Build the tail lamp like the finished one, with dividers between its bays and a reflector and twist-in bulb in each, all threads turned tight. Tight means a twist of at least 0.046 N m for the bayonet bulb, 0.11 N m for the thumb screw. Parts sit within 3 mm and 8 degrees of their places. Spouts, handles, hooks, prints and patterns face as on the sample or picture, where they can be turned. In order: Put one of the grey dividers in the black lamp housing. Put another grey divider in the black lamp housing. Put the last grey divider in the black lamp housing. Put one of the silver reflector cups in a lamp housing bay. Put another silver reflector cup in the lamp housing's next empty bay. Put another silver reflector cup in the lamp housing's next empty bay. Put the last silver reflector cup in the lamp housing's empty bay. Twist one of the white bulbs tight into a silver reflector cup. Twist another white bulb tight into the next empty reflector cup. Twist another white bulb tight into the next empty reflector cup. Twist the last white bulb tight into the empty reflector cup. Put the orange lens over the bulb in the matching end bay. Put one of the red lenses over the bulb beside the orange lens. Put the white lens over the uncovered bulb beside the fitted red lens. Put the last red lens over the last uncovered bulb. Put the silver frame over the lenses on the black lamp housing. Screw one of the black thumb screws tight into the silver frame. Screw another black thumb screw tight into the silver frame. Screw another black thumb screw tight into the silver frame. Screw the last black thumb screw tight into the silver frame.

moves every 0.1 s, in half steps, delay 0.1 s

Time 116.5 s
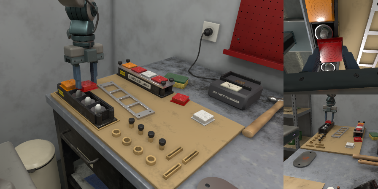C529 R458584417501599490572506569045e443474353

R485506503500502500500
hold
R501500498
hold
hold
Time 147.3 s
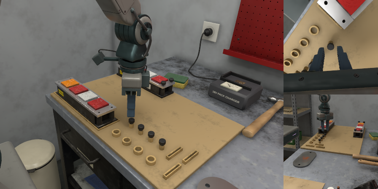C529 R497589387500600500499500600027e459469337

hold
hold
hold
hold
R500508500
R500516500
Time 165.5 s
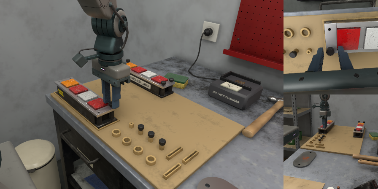C529 R482587394500600500426500567030e456468336

R500500500
R500500500500502500480
hold
hold
hold
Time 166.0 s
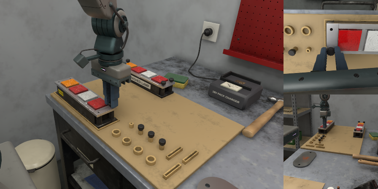C529 R482587394500600500425500566017e456468336

R500500500500524500500
R500500500500568500500
R500500500500602500500
R500500500500616500500
R500500500500616500500e477500510
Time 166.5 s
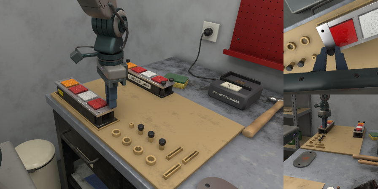C529 R482587394500600500466500594017e455468336

R500500500501616498500
R500500500501616498500
R500500500503618500500
R500500500502618501500
R501500498500616500500
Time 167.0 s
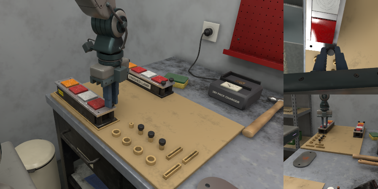C529 R482587394500600500563500578017e450468339

R501500498500616500500
R501500498500616500500
R501500498501618498500e476502512
R501500498501616498500
R501500498500616500500
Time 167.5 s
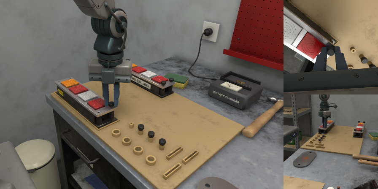C529 R482587394500600500597500476017e445469342

R501500498500616500500
R501500498500618500500
R501500498501618498500
R501500498501616498500e471506515
R501500498501616498500
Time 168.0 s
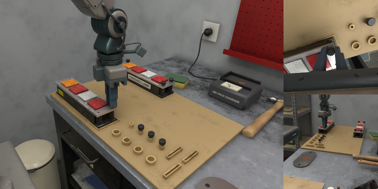C529 R482587394500600500539500408017e441470344

R501500498501616498500
R501500498501616498500
R501500498503616500500
R501500498503618500500e463514522
R501500498501618498500
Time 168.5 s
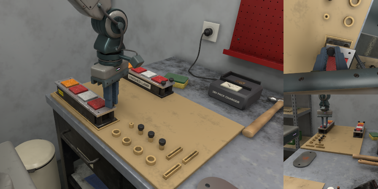C529 R482587394500600500442500419017e433472348

R501500498501616498500
R501498498501616498500
R501498498501616498500
R501498498498592499500
R501498498498548499490
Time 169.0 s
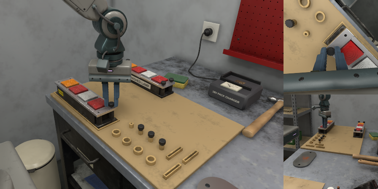C529 R482587394500600501400500507017e423477355

hold
hold
hold
hold
R501498498501500498514
hold
